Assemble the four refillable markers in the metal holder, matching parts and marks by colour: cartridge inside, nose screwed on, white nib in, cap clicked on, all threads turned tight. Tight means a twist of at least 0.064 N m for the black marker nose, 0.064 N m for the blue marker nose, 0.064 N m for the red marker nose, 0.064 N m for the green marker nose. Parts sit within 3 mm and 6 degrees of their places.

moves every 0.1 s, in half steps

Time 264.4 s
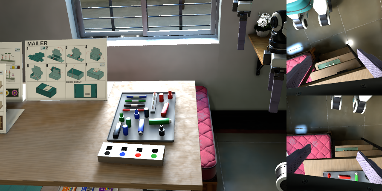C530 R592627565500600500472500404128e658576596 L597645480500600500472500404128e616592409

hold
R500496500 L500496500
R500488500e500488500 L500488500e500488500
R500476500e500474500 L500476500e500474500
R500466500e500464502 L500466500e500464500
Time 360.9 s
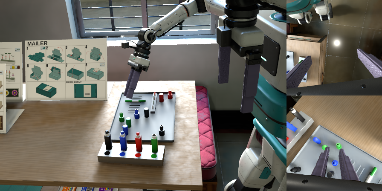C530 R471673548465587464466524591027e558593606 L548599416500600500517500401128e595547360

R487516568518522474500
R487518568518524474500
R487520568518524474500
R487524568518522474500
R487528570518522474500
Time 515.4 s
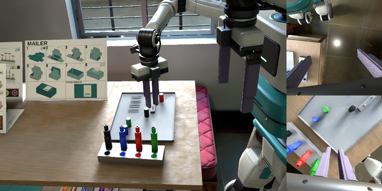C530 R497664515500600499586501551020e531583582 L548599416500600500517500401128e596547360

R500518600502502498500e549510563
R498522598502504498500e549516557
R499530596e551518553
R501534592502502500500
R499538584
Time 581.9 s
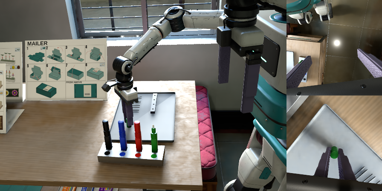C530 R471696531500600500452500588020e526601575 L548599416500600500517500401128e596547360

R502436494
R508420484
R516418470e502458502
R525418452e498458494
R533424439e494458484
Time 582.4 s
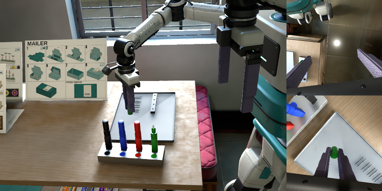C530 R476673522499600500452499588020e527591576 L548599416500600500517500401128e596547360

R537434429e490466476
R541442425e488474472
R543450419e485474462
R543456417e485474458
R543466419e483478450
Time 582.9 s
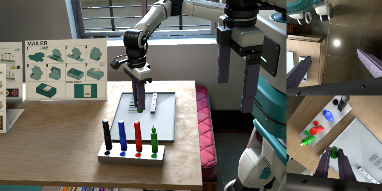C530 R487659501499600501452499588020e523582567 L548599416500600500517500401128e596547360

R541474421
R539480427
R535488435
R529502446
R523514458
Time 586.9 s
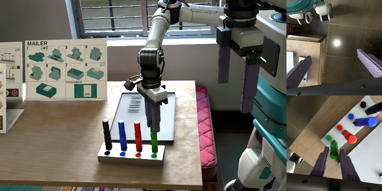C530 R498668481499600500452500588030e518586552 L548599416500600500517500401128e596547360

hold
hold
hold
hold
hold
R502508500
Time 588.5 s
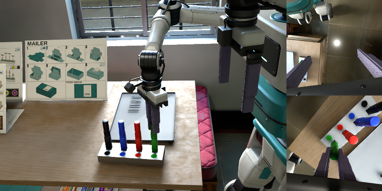C530 R498670481499600500452500588020e518587552 L548599416500600500517500401128e596547360

hold
R500508502
R502500502500500500513
R500498500
R500498500500500500500
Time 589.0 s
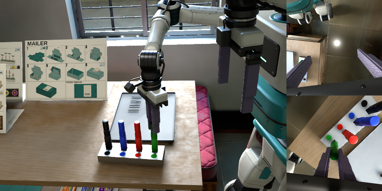C530 R498670481500600500452500588020e518587552 L548599416500600500517500401128e596547360

hold
R500500500
hold
R500496500
R500468500e504476502
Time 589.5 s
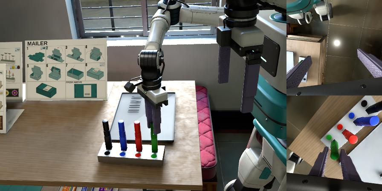C530 R498669481500600500452500588033e518586552 L548599416500600500517500401128e596547360

R502436500500500500540
R510418498500500500540
R524412496500500500540
R546422497500500498540
R566438495500500498530
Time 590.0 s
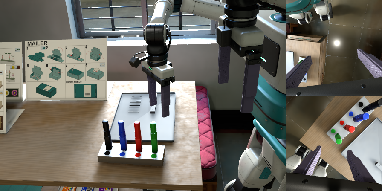C530 R506647480500600500452500588073e520575554 L548599416500600500517500401128e596547360

R572460493
R570478493
R564490495
R554496495
R532498496
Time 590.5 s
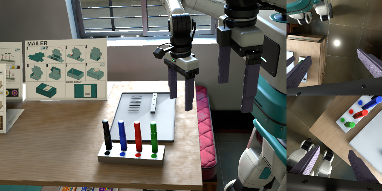C530 R523643479499600500452500588080e522570554 L548599416500600500517500401128e596547360

hold
hold
hold
hold
hold
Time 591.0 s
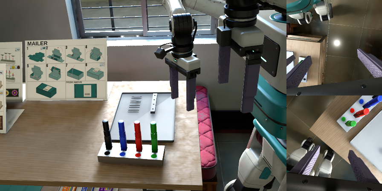C530 R523642479500600500452500588080e522570554 L548599416500600500517500401128e596547360

hold
hold
hold
hold
hold
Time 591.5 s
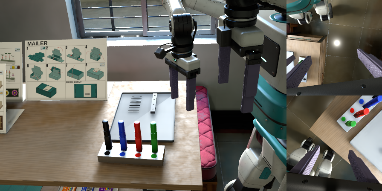C530 R523643479500600500452500588080e522570554 L548599416500600500517500401128e596547360

done
